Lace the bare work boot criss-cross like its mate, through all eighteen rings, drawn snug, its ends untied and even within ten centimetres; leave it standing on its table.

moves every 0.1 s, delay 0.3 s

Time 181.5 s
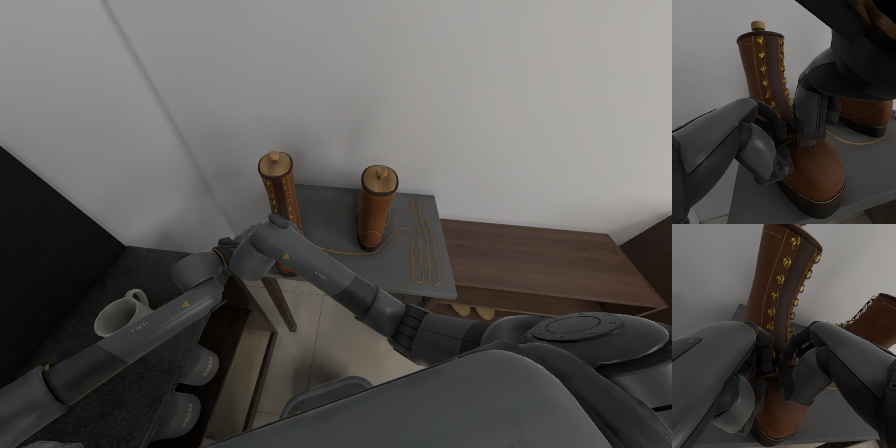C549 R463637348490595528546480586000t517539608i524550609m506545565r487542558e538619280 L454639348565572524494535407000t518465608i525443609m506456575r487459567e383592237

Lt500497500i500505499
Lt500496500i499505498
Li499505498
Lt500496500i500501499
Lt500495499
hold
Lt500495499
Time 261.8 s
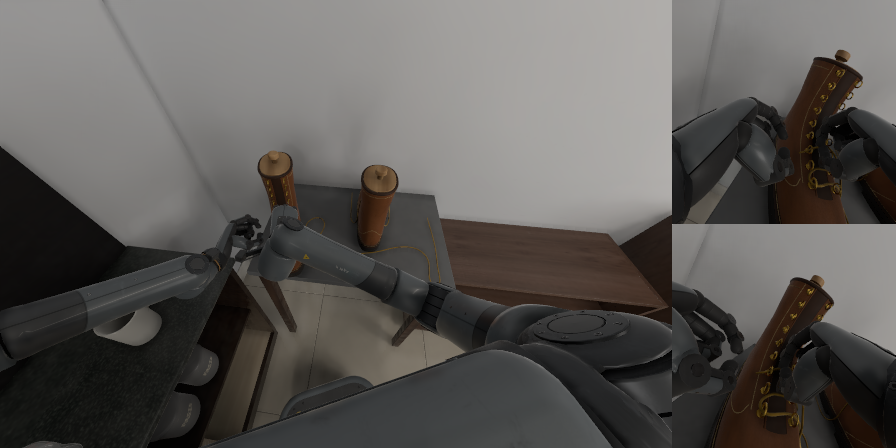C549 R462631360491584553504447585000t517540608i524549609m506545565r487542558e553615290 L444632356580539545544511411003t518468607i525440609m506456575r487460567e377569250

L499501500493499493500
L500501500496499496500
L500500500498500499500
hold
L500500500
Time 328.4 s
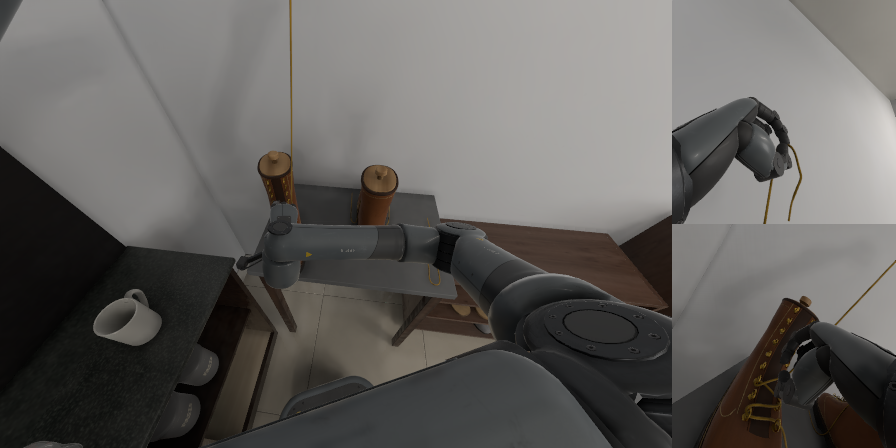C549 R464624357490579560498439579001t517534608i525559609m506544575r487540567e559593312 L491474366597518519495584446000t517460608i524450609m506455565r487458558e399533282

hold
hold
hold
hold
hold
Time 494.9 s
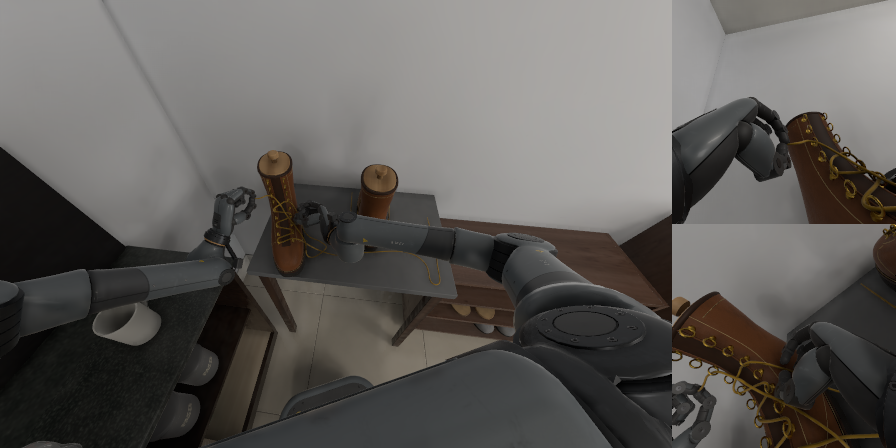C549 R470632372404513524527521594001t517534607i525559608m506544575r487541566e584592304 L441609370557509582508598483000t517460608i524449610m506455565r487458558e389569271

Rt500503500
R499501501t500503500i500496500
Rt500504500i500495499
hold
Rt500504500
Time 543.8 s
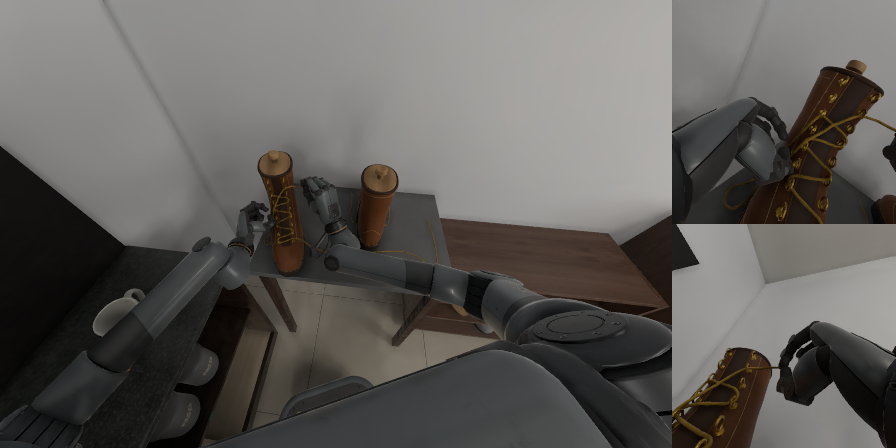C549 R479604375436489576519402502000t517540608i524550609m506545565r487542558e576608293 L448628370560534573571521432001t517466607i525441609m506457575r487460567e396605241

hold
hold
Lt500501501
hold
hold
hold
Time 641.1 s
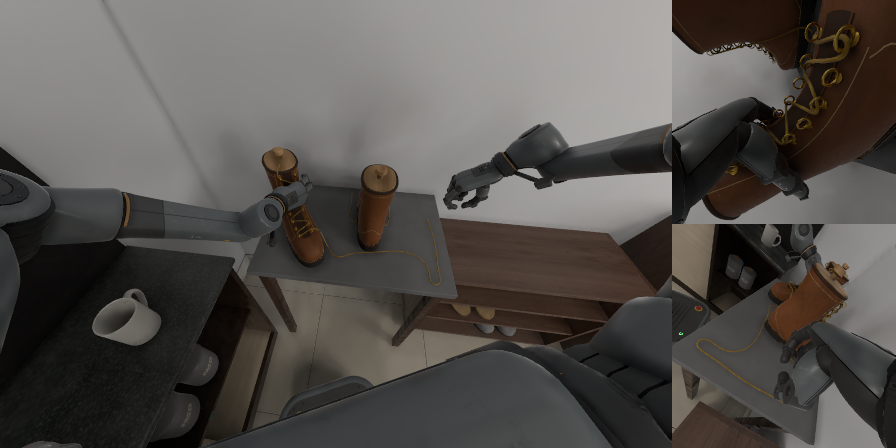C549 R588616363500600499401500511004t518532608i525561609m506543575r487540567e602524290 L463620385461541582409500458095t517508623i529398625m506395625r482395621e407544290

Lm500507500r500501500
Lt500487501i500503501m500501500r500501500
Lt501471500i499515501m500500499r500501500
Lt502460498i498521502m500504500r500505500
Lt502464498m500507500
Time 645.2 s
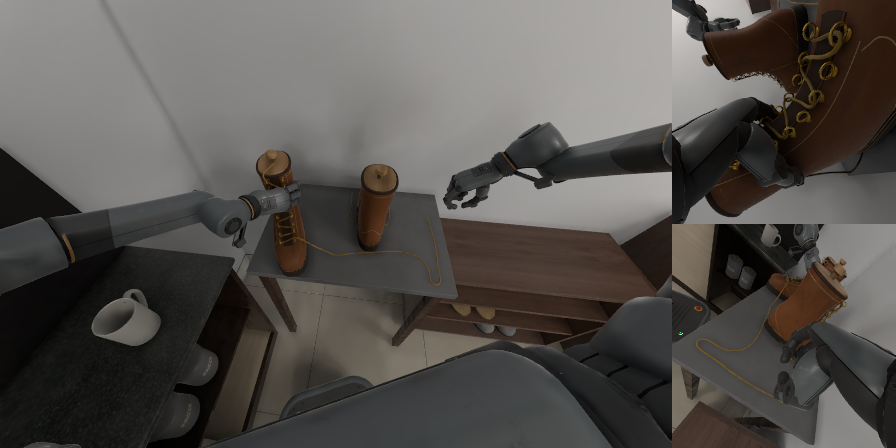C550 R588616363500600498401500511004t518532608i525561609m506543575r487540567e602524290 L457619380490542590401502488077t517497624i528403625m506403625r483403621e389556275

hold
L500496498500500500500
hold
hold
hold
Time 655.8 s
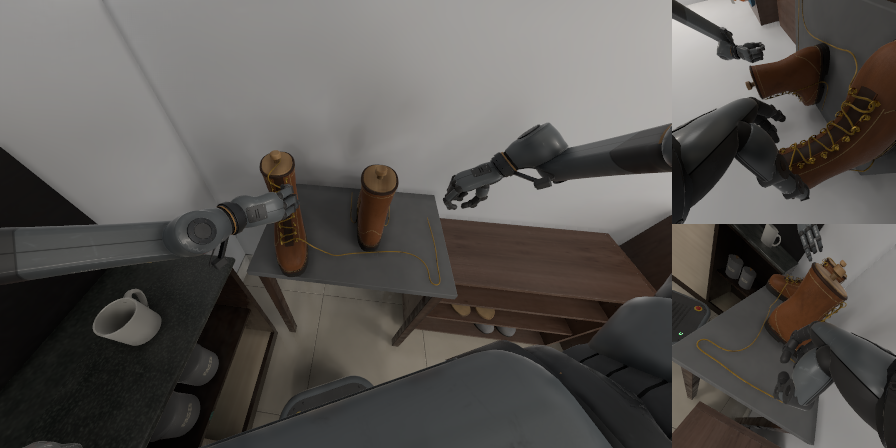C549 R588617363500600499401500511004t518532608i525561609m506543575r487540567e602524290 L460600354490542590401501488078t517513621i529395623m506442607r486438612e381536261

Lr500500494
Lm500500499
hold
hold
hold
hold
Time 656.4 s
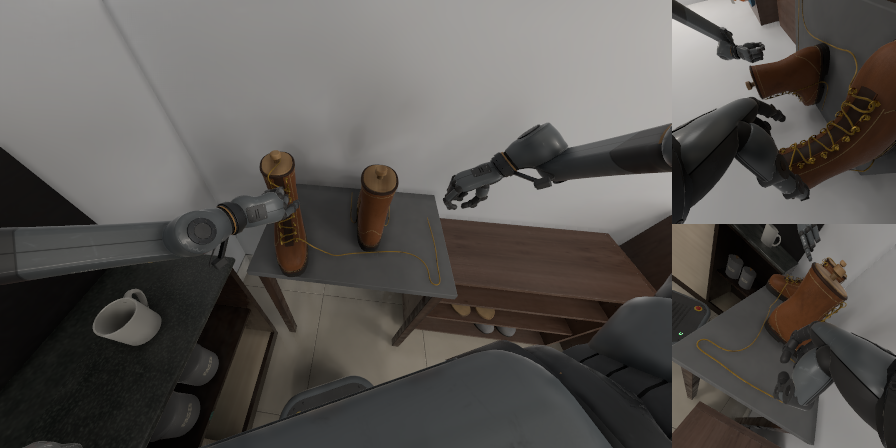C549 R588617363500600499401500511004t518532608i525561609m506543575r487540567e602524290 L460600354490542590401501488071t517512621i529395623m506456575r487460567e381536261

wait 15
Re503503498
Re506506496
hold
Re504504497
hold
hold
hold
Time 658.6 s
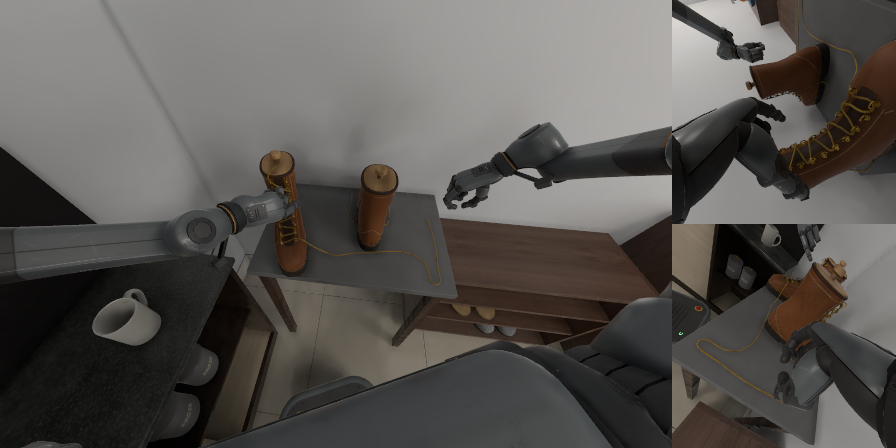C549 R587616363500600498401500511004t518532608i525561609m506543575r487540567e604525289 L460600354490542590401501488071t517512621i529395623m506456575r487460567e381536261

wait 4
R501499500
R504498500501501499500
R509495501
R514492501502502499500
R519490501503503498500
R523489500503504497500e507497490
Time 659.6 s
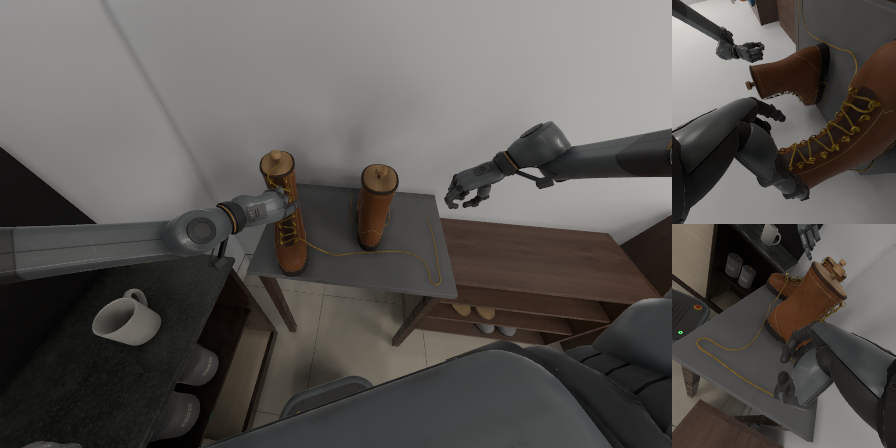C549 R589616363501600499401501511004t518532608i525561609m506543575r487540567e605526288 L460600354490542590401501488071t517512621i529395623m506456575r487460567e381536261

R527489499503504497500e507497489
R529489498503505497500e510501486
R531491496503506498500e511503484
R531494495503506499500e511505485
R529498493502506499500e513510485
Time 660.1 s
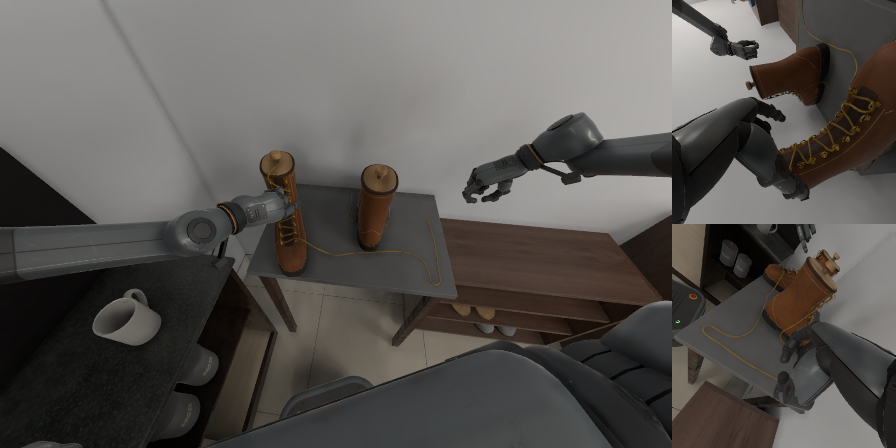C549 R601610363505600504402504518004t518532608i525561609m506543575r487540567e609525283 L460600354490542590401501488071t517512621i529395623m506456575r487460567e381536261

R526503492502506499500e513513485
R522509493501505500500e512516487
R515514494500504502500e510520491
R509520495500503502500e509522493 L500500500
R501523497499502503500e508526497
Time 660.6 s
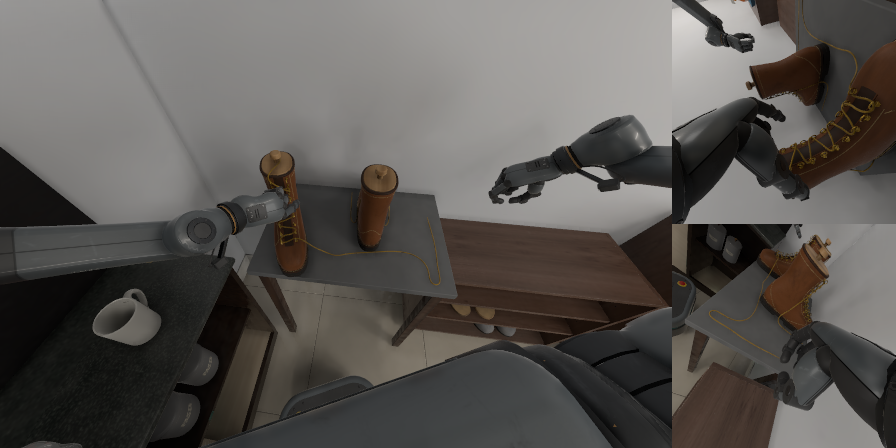C549 R617609360508599509405505529004t518532608i525561609m506543575r487540567e615530274 L460600354490542590401501488071t517512621i529395623m506456575r487460567e381536261

R494527499498501503500e505526501
R486528503498499503500e502525507
R480528505498497503500e500526510
R473527507498496503500e498527512
R469526509498495502500e496523515
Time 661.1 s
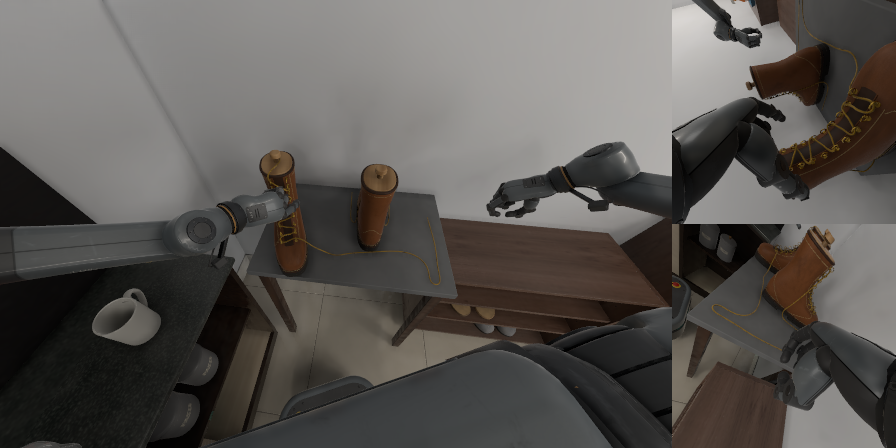C549 R618621358503600506406501533004t518532608i525561609m506543575r487540567e620542272 L460599354490542590401501488071t517512621i529395623m506456575r487460567e381536261

R467523510498494502500e493519517
R466519510498493501500e492517518
R467515510498493500500e491515517
R469512510499494500500e491512517
R472510509499494500500e491510515
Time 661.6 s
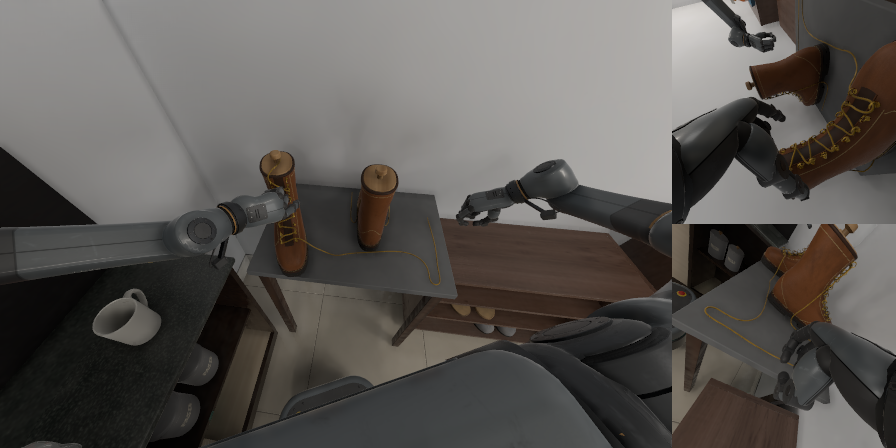C549 R603635362498600502403497524004t518532608i525561609m506543575r487540567e618556279 L460600354490542590401501488071t517512621i529395623m506456575r487460567e381536261

R476507507499495500500e492506513
R480504505500496499500
R486502504500497499500
R491502502500498500500
hold
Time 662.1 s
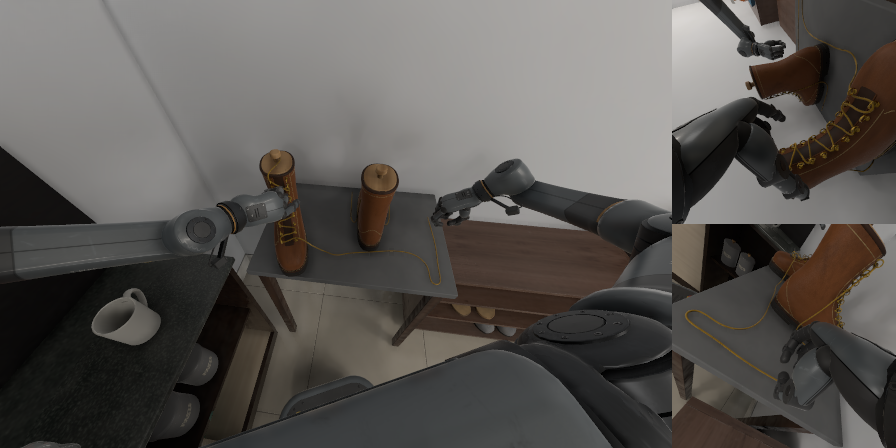C550 R588641367498600499401498513004t518532608i525561609m506543575r487540567e613562288 L460599354490542590401501488071t517512621i529395623m506456575r487460567e381536261

R499500501500499500500
hold
hold
hold
hold
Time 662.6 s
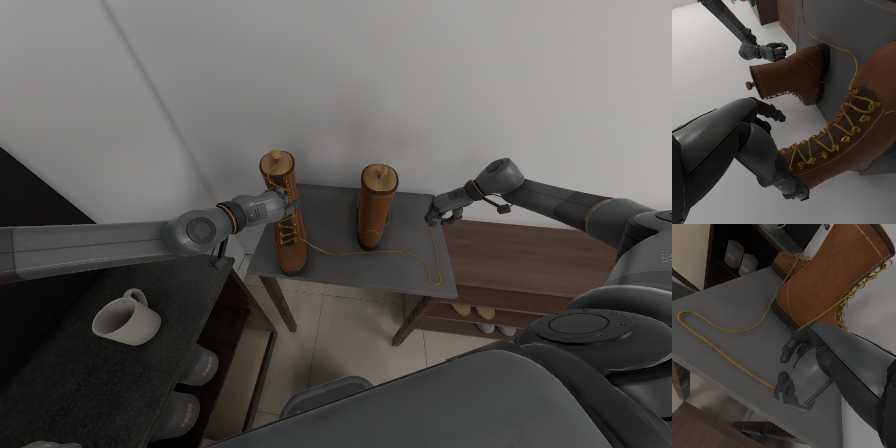C549 R584642368499600499401499510004t518532608i525561609m506543575r487540567e612563290 L460599354490542590401501488071t517512621i529395623m506456575r487460567e381536261

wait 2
R502501499 L499496498497501501500t499494502i499505502
R503502499 L497492495494503500500t500485502i499513502
R503502499501501500500 L496486492491506499500t500482498i499517499
R502502499 L493482490487508499500t500486494i499512498
L491478488486509498500t500489488i499509492
L490478488486510496500t500489487i500510486
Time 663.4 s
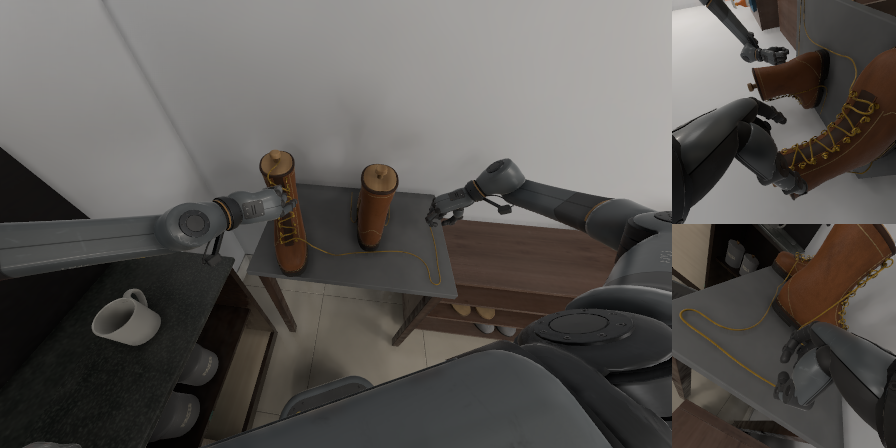C549 R585642368499600499401499510004t518532608i525561609m506543575r487540567e612563290 L460597353492547588400500491057t517503624i528403626m506456575r487460567e380534259

L490478488487512494500t500489490i499511487
L491479488488513493500t500489495i499510492
L491479488490514491500t500490498i499510497
L491480489493514489500t500488499i499510499
L491481489495514488500t500491500i499512500
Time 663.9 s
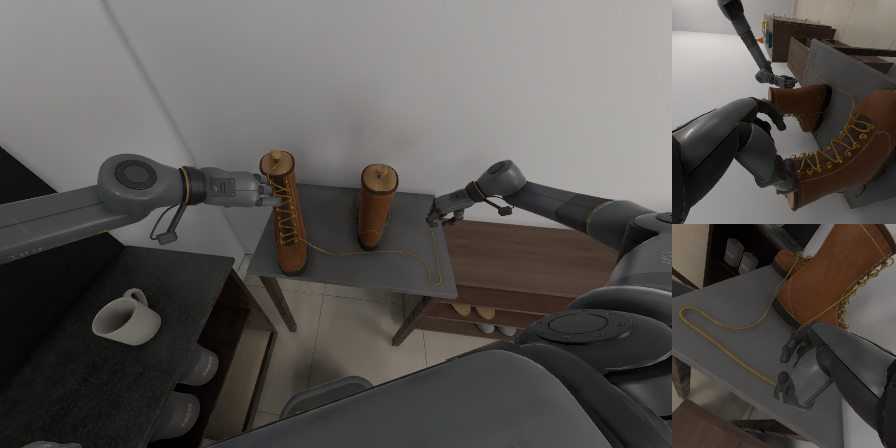C549 R586643368499600500401499511004t518532608i525561609m506543575r487540567e612563289 L456587346512567573401506510027t517483609i527423610m506456575r487460567e375539248

L491482489496514488500i500505500
L491483490498514487500t500497500i500505500
L492484491500514486500t500505500i500502499
L492485491501513486500t500501498i499508497m500500498r500500498
L492486490502512486500t500501500i500501500m500501500r500501500
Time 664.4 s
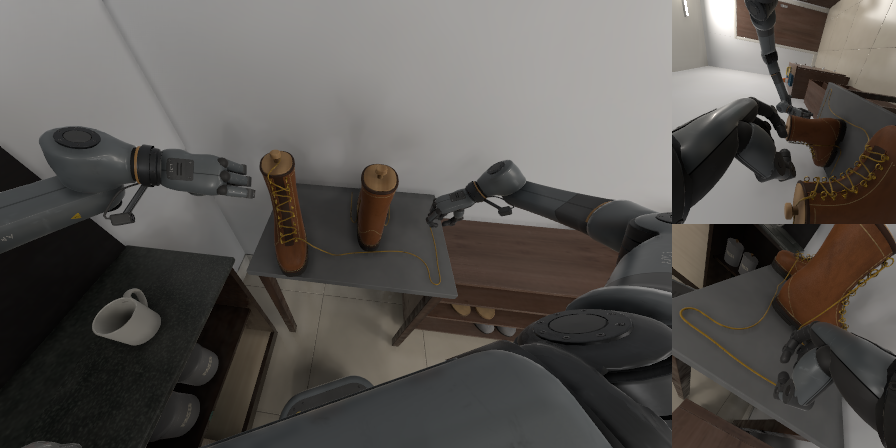C549 R586643368499600500401499511004t518532608i525561609m506543575r487540567e612563290 L452576338543569558410528534007t517470608i525437609m506456575r487460567e373544244

L493486490504512486500t500497500i500500501r500501500e499507501
L493487491505512486500t500499500i500499501m500500501r500500501
L494489492505510487500t501495498i500505498m500500498r500499498
L496492494504508489500t500498500i500499500m500499500r500499500
L497494496503505493500i500498501
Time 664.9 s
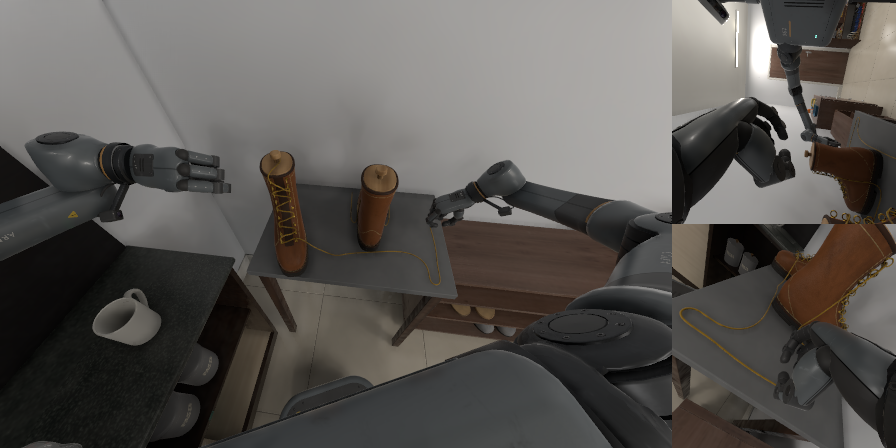C549 R586643368499600500401499511004t518532608i525561609m506543575r487540567e612564290 L449568333572552546431547555006t517470608i525440609m506457575r487460567e373549244

L499497498502503496500m500500501
L500499499
hold
hold
R499508500
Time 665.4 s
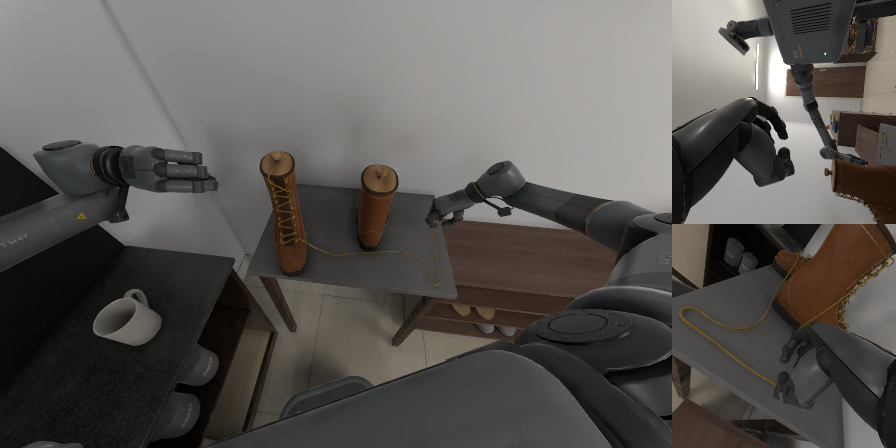C549 R586643368499600500401499511004t518532608i525561609m506543575r487540567e612563290 L447564330583538540445553565004t518468607i525439609m506456575r487459566e373553246

R499516500
R498524499499500499500
R499527500
R499523500
R499514499
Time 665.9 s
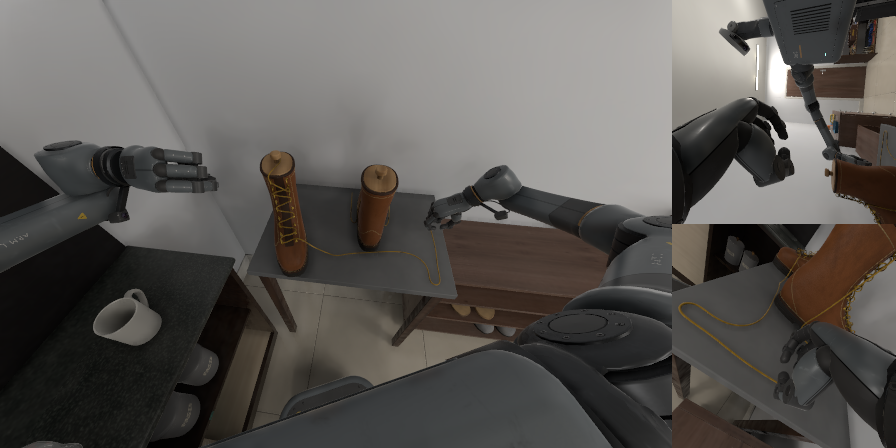C549 R586648368499600499401499511004t518532608i525561609m506543575r487540567e611566290 L447564330583538540445553565004t518468607i525439609m506456575r487459566e373553246

R499507499
hold
hold
hold
R501501500
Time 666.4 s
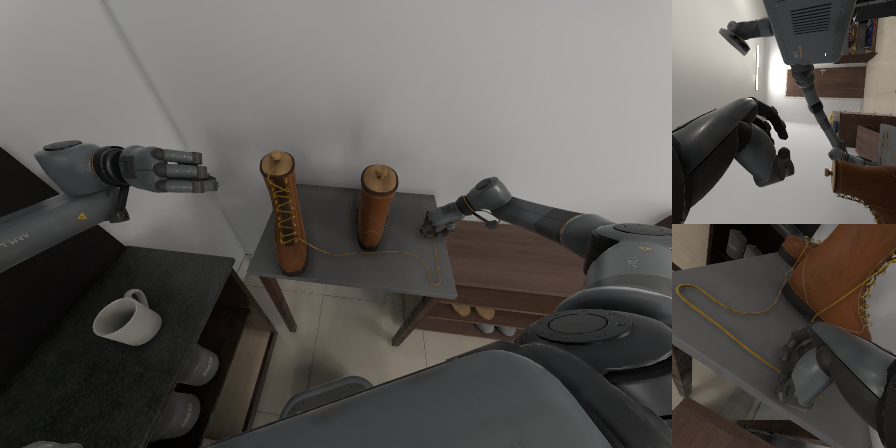C549 R585657368500600499401500511004t518532608i525561609m506543575r487540567e608572292 L447564330583538540445553565004t518468607i525439609m506456575r487459566e373553246

R501503500
R500504500
R499504501
R500504501
R500504501
R500499500t499499500
hold
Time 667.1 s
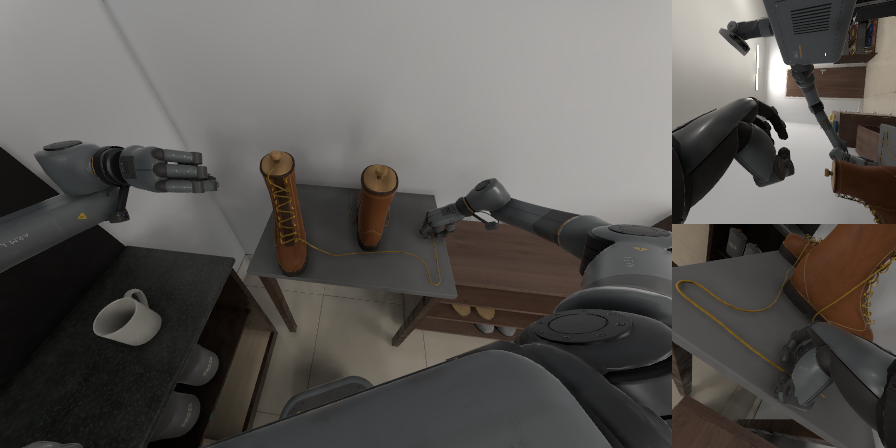C549 R585658368500600499401500511004t518532608i525561609m506543575r487540567e608573292 L447564330583538540445553565004t518468607i525439609m506456575r487459566e373553246

R500500500
hold
hold
hold
hold
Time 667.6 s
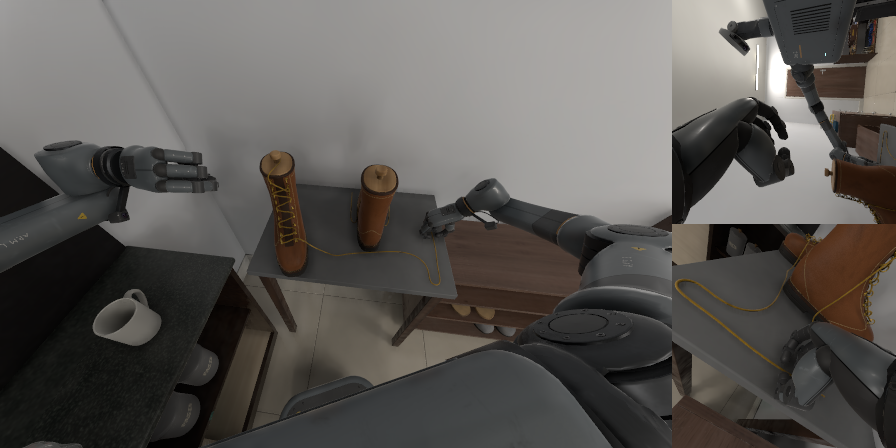C550 R585658368500600499401500511004t517531608i525561609m506543575r487540567e608573292 L447564330583538540445553565004t518468607i525439609m506456575r487459566e373553246

R501501500
Rt500505500i499495500
hold
R500501500
Rt500503500i499495500
R500501500t500502500i499495500
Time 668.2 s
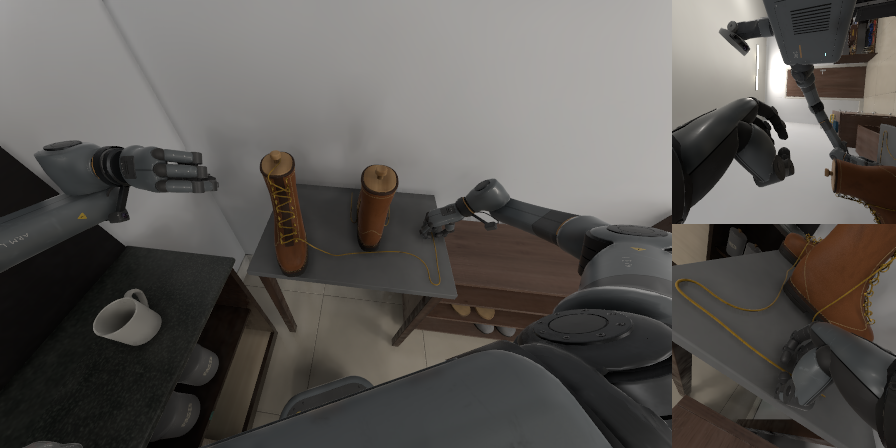C549 R586658368500600499401500511001t517533608i525559609m506543575r487540567e608573293 L447564330583538540445553565004t518468607i525439609m506456575r487459566e373553246

Rt500503500
R500502500t500503500i500497500
Rt500504500i499496499
R500501500i500496499
Rt500504500i499496499
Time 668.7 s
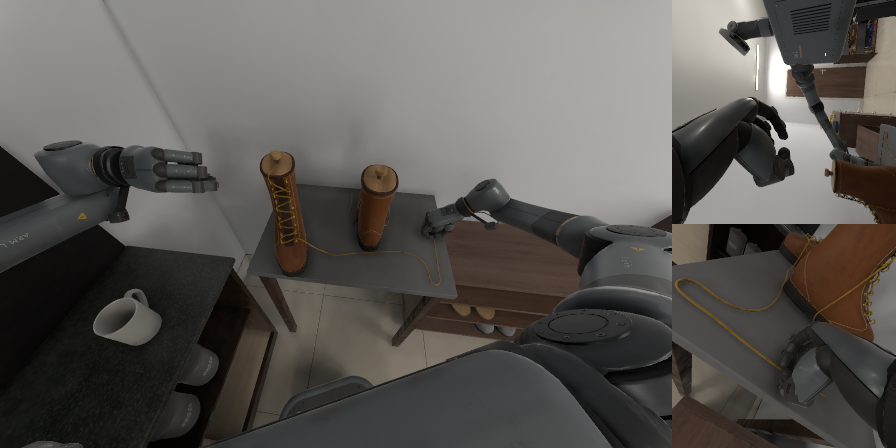C549 R585659368500600499401500511000t517538607i524552609m506543575r487540567e608573293 L447564330583538540445553565004t518468607i525439609m506456575r487459566e373553246

Rt500500499i500499499
Rt501503499i500496498m500500499r500500498
Rt501504498i500495497m500500497r500500497
hold
R500501500m500500497r500500497
Rm500500497r500500497
Rm500500497r500500497
Rm500500497r500500497
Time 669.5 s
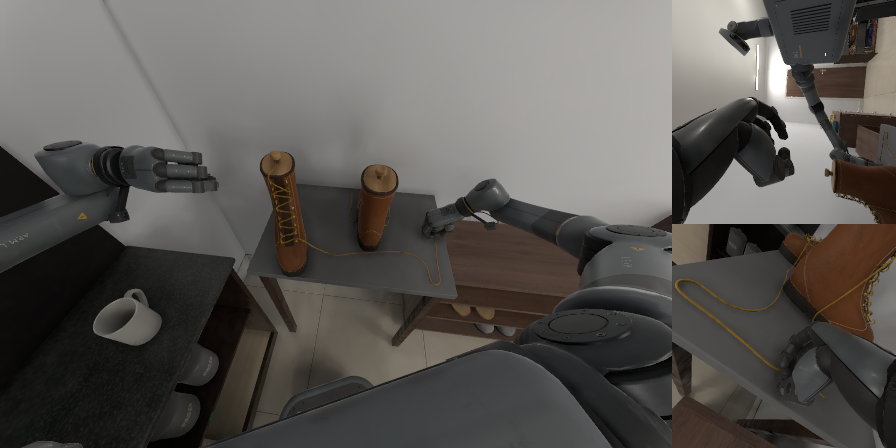C549 R585658368500600499401500511000t517539608i524550609m506544572r487540564e608573293 L447564330583538540445553565004t518468607i525439609m506456575r487459566e373553246

Rm500500497
R500500500m500500497r500501498
R500499500
R501496500m500501498r500501499
R501491500r500501499
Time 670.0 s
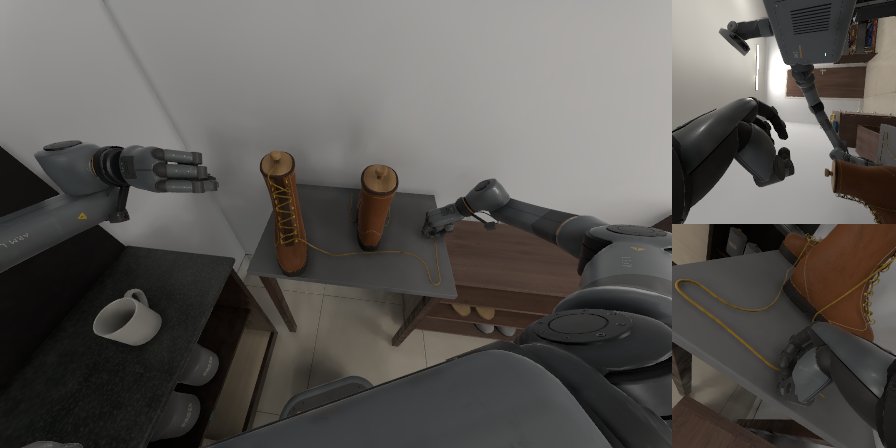C549 R585658368500600499401500511000t517539608i524550609m506544568r487540560e608573293 L447564330583538540445553565004t518468607i525439609m506456575r487459566e373553246

R500487500r500501499
R499483500
R500482500
R500485500
R500491500
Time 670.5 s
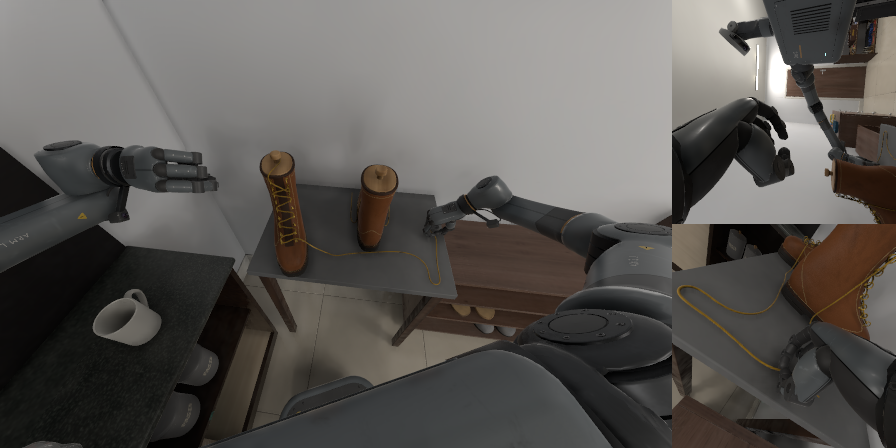C549 R585655368500600499401500511000t517539608i524550609m506545565r487542558e609571292 L447564330583538540445553565004t518468607i525439609m506456575r487459566e373553246

R500496500
R500499500
hold
hold
R499492498500500501500
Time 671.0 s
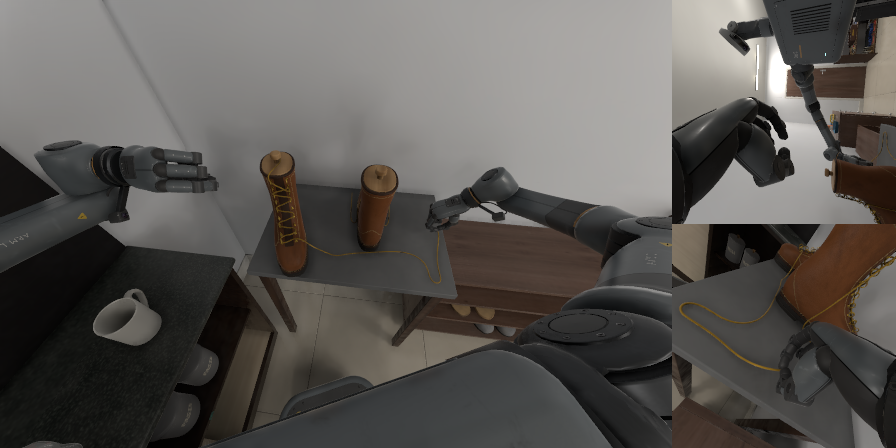C549 R585649368500600499401500511000t517539608i524550609m506545565r487542558e611567291 L447564330583538540445553565004t518468607i525439609m506456575r487459566e373553246

R498482495501500502500
R497468492501501503500
R496458488501502503500
R493454482501502504500
R490455477501502506500
R487457471502502507500
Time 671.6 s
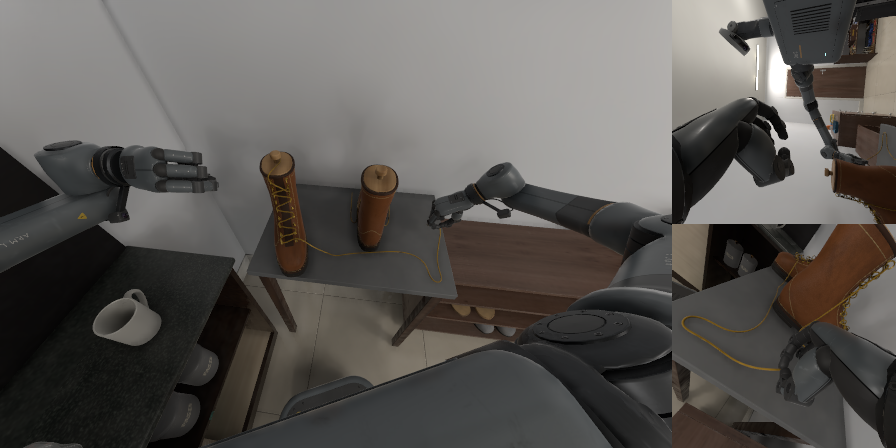C550 R584641366497600500401497512000t517539608i524550609m506545565r487542558e613561287 L447564330583538540445553565004t518468607i525439609m506456575r487459566e373553246

R484461467501503508500
R479464466501503509500
R475466468501503510500
R470469473500503510500e485459483
R464470478500503511500e489473482
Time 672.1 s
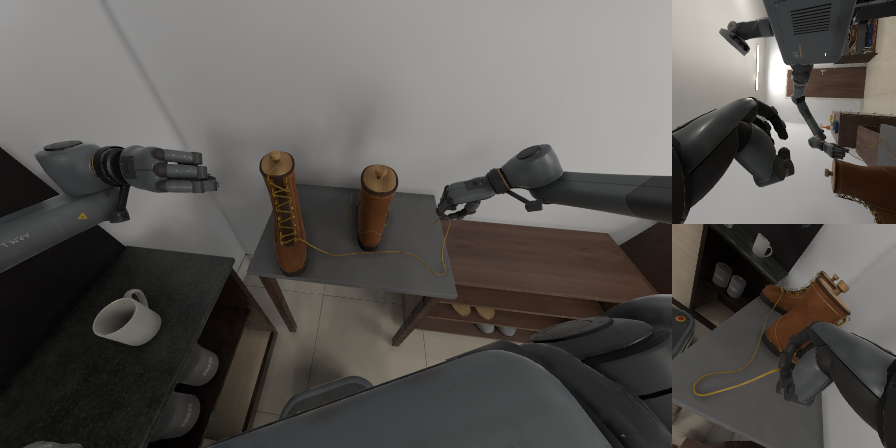C549 R578617353487599503402487516000t517539608i524550609m506545565r487542558e617535274 L447564330584538540445553565004t518468607i525439609m506456575r487459566e373553246

R462472480499502513500
R462474480498502513500
R461474482498502513500
R461474483498502514500
R462476486498501515500
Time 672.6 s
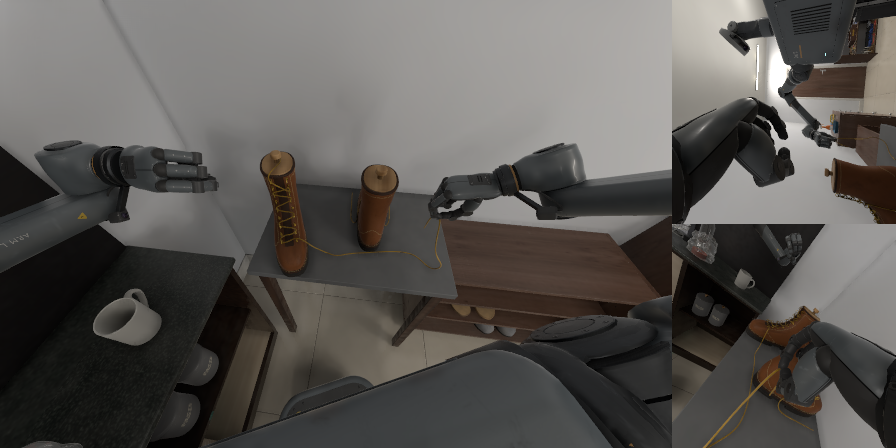C549 R560600339469595506408468522000t517539608i524550609m506545565r487542558e610512265 L447564330583538540445553565004t518468607i525439609m506456575r487459566e373553246

R463478490497501515500
R462478495495500515500
R462479499495500515500
R462480501495499515500
R462481502494499515500
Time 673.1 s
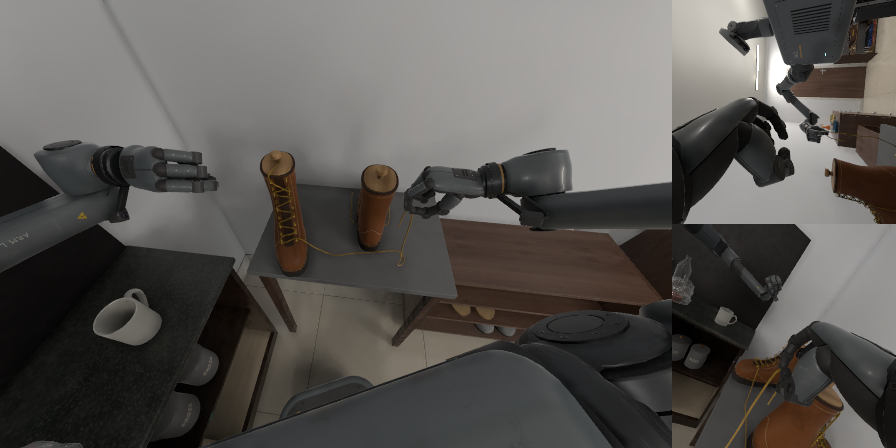C549 R538586332445584504420446526000t517539608i524550609m506545565r487542558e609509259 L447564330583538540445553565004t518468607i525439609m506456575r487459566e373553246

R463481503494499516500
R464482503494498516500
R465482502493497516500
R465482503492497515500
R465483503491496515500
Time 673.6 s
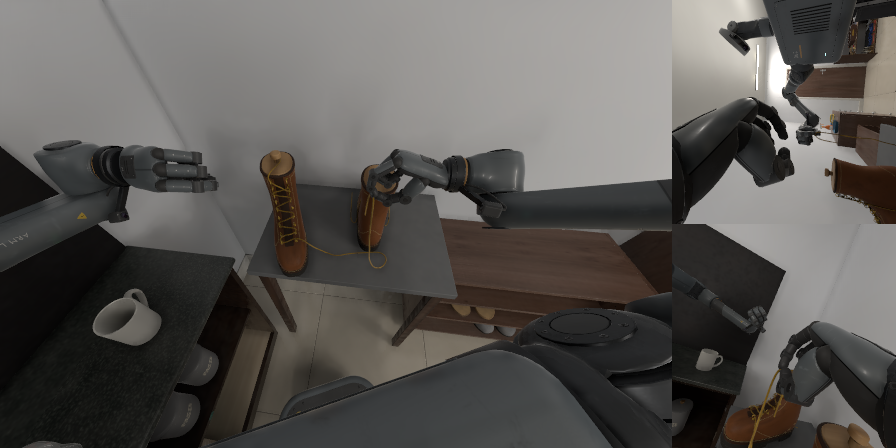C549 R516574332424565494437429532000t517539608i524550609m506545565r487542558e614521267 L447564330583538540445553565004t518468607i525439609m506456575r487459566e373553246

R465483503491495516500
R467483503491495515500
R469482502491494514500
R475477502493495511500
R483470501495496509500
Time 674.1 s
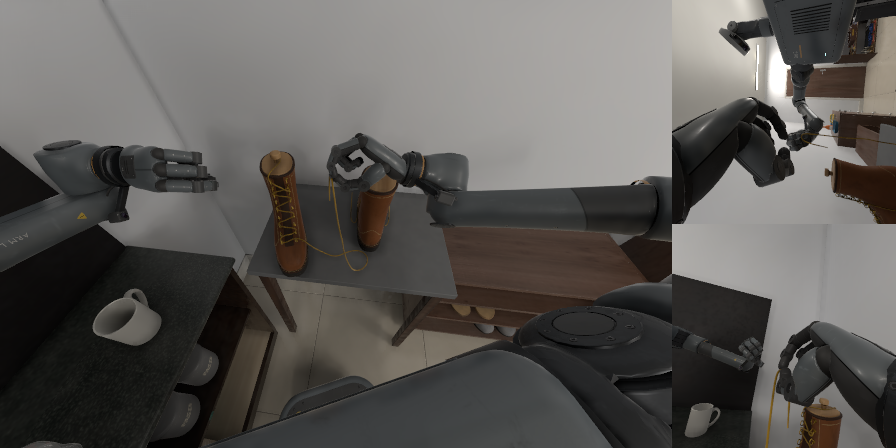C549 R496564333410538480457419540000t517539608i524550609m506545565r487542558e616543283 L447564330583538540445553565004t518468607i525439609m506456575r487459566e373553246

R494459500497498505500
R503452499498500502500e503478496 Le500500499
R507448498
R508446498
R508446499
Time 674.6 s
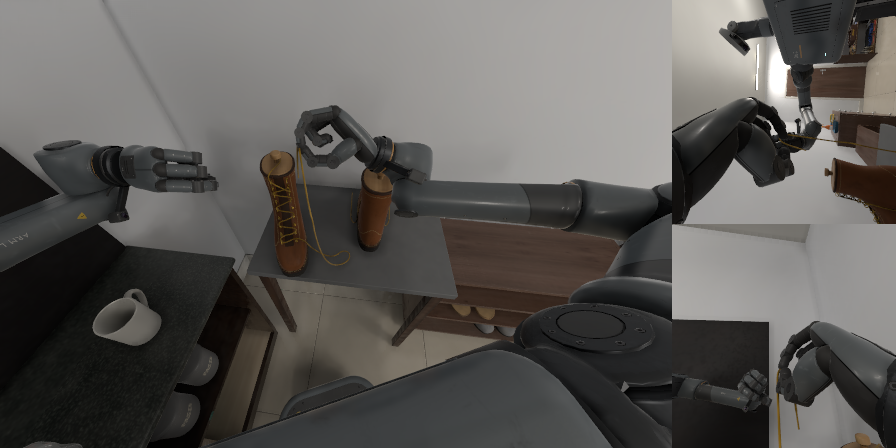C550 R485548334407517468469417546000t517539608i524550609m506545565r487542558e611553294 L447564330583538540445553565004t518468607i525439609m506456575r487459566e373553245

R508446500
R508446500
R508446499
R508446499
R508446499
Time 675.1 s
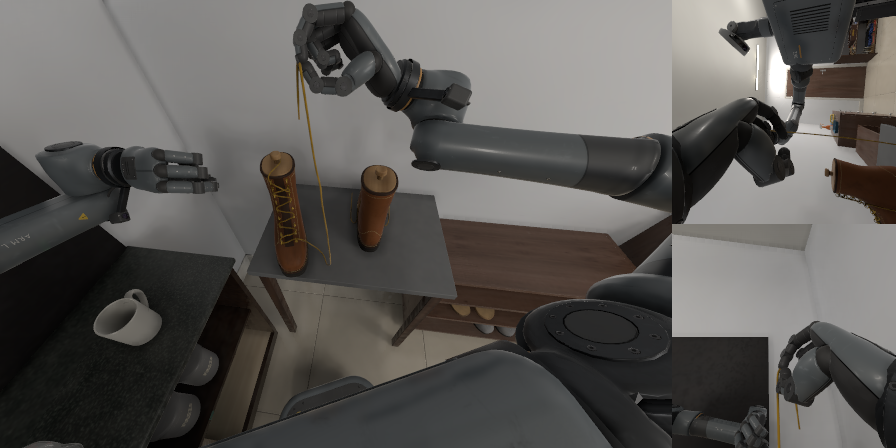C549 R489519333407517468469417547000t517539608i524550609m506545565r487542558e612540289 L447564330583538540445553565004t518468607i525439609m506456575r487459566e373553246

R508446499
R508446500500501501500
R508446500
R507446499
R507450499
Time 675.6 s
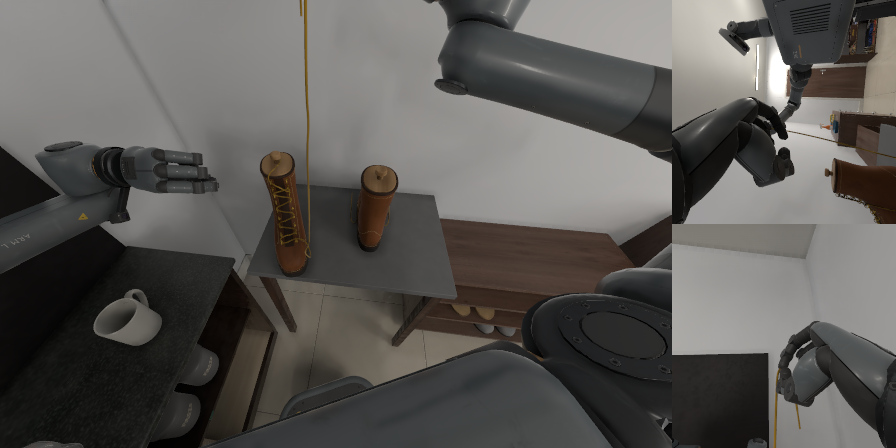C549 R493489333407517468468417546000t517539608i524550609m506545565r487542558e611533288 L447564330583538540445553565004t518468607i525439609m506456575r487459566e373553246

R506457499
R504470500
R503482500
R502492500
hold
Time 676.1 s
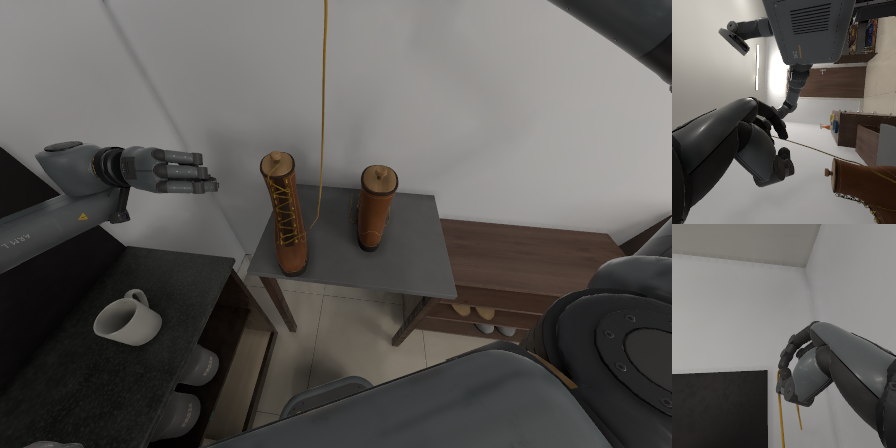C549 R497462332407517468469417546000t517539608i524550609m506545565r487542558e606526293 L447564330583538540445553565004t518468607i525439609m506456575r487459566e373553246

hold
hold
hold
hold
hold
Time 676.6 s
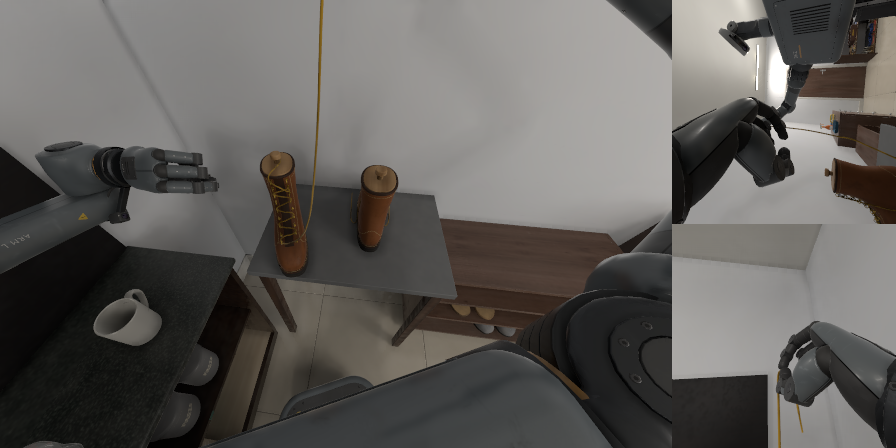C549 R498457332407517468469417546000t517539608i524550609m506545565r487542558e605524294 L447564330583538540445553565004t518468607i525439609m506456575r487459566e373553246

hold
hold
hold
hold
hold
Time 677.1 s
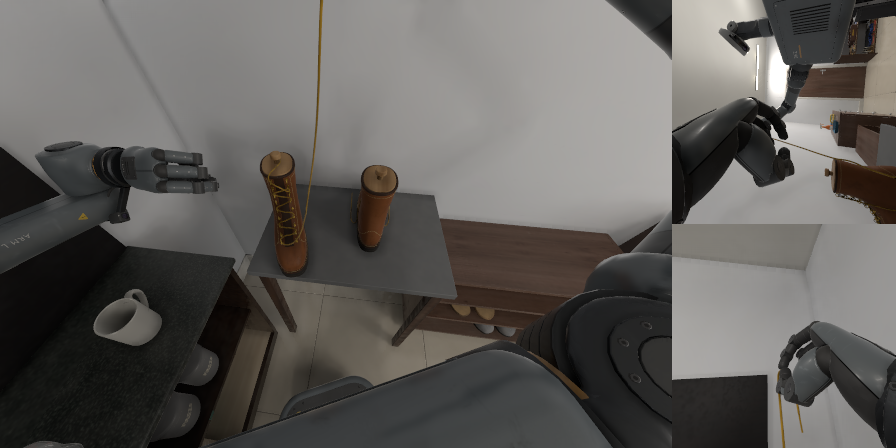C549 R498457332407517468469417546000t517539608i524550609m506545565r487542558e605524294 L447564330583538540445553565004t518468607i525439609m506456575r487459566e373553246

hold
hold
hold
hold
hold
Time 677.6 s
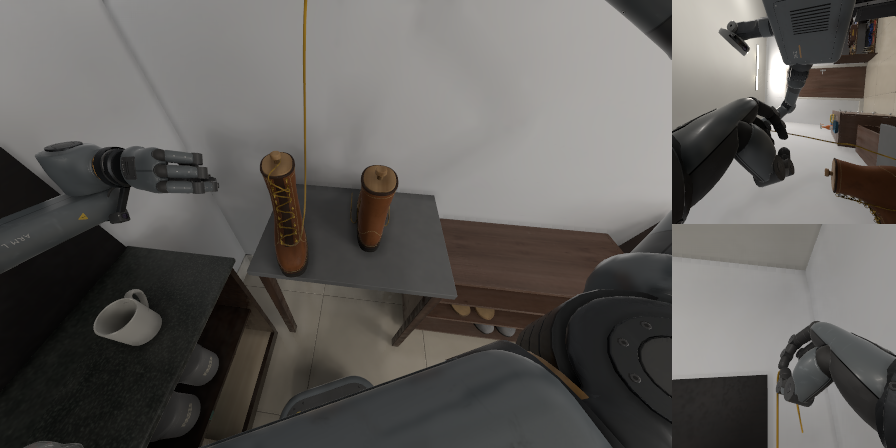C549 R498457332407517468469417546000t517539608i524550609m506545565r487542558e605524294 L447564330583538540445553565004t518468607i525439609m506456575r487459566e373553246

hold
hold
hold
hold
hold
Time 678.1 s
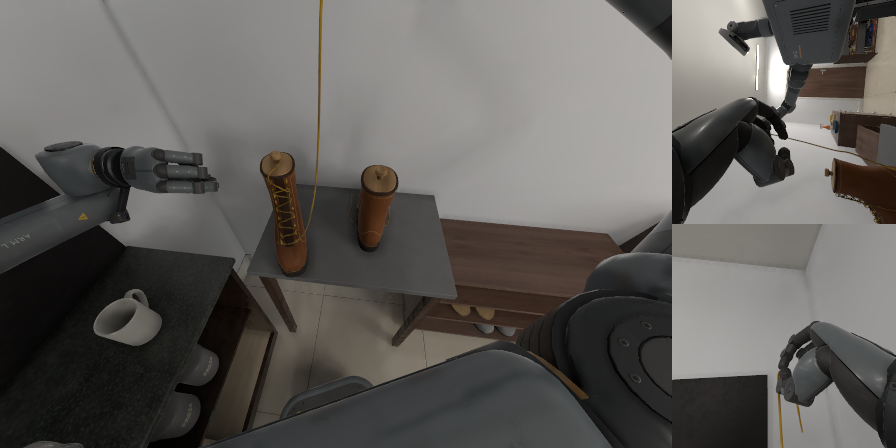C549 R498457332407517468469417546000t517539608i524550609m506545565r487542558e605524294 L447564330583538540445553565004t518468607i525439609m506456575r487459566e373553246

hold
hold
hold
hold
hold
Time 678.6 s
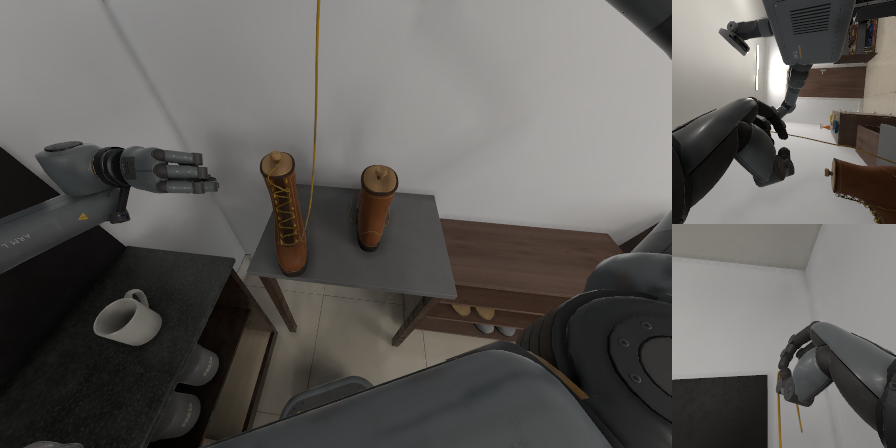C549 R498457332407517468469417546000t517539608i524550609m506545565r487542558e605524294 L447564330583538540445553565004t518468607i525439609m506456575r487459566e373553246

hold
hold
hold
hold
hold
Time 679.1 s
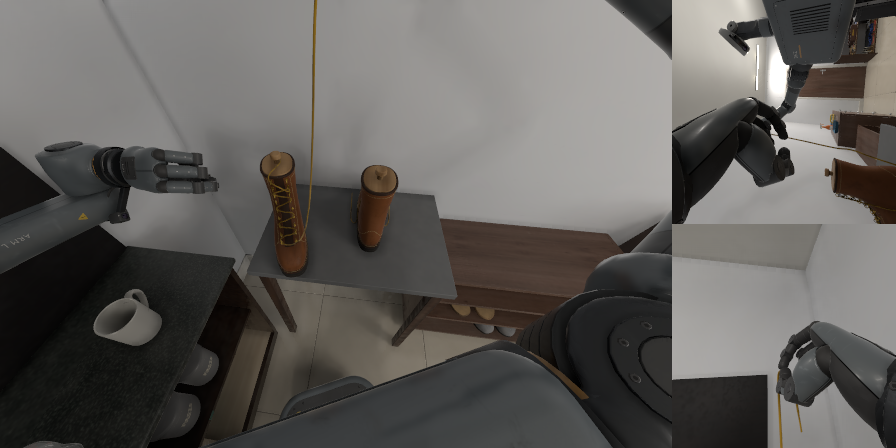C549 R498457332407517468469417546000t517539608i524550609m506545565r487542558e605524294 L447564330583538540445553565004t518468607i525439609m506456575r487459566e373553246

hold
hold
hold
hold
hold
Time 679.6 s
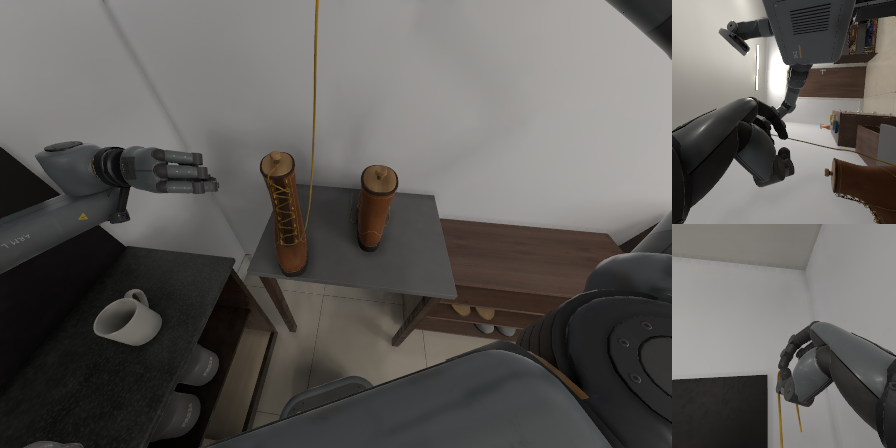C549 R498457332407517468469417546000t517539608i524550609m506545565r487542558e605524294 L447564330583538540445553565004t518468607i525439609m506456575r487459566e373553246

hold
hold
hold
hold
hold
